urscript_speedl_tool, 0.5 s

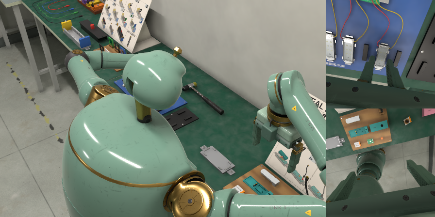R 257 713 679, 0 100 0, 56 0 -83, 110. L -86 1008 1289, 1 100 0, 55 0 -83, 25. Base. Camera 1041, -3 63 78, 100 4 0

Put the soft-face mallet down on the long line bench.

speedl(in_tool([0.000, 0.000, 0.000, 0.00, 0.00, 0.00]), a=5) # right
rq_move(0) # right
speedl(in_tool([0.103, 0.006, -0.068, 0.02, 0.19, -0.60]), a=5) # left
rq_move(180) # left
set_base([0.000, 0.000, 0.000])
